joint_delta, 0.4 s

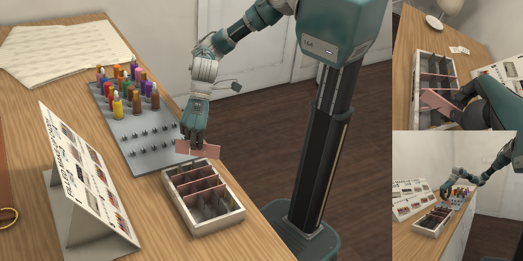R joints 32 38 -41 114 42 -73 9, 510 -72 139, 4 -4 -100, 77 63 1, 0, tips 15 41 124, 23 54 125, 6 55 125, -10 42 56, -22 42 51. Torso joints 819. Base. Camera 1141 661 913, -52 -61 -60, -77 64 2

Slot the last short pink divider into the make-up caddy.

R594407436376590519318500t501510497i499496499m500495498r500500500l501499501 B500500500
